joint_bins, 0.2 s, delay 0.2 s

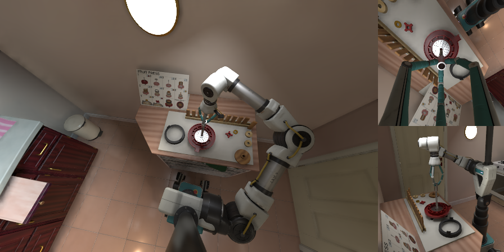R joints 122 21 -91 87 -65 100 133, 474 22 281, 0 0 -100, -42 91 0, 20, tips 0 -14 199, 15 9 200, -15 9 199. Torso joints 301. Base. Camera 104 13 945, 43 13 -90, 28 -96 0

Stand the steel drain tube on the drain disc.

125 129 127 130 127 126 128 8 128 128 128 128 129 127 128 128 128 128 128 128 128
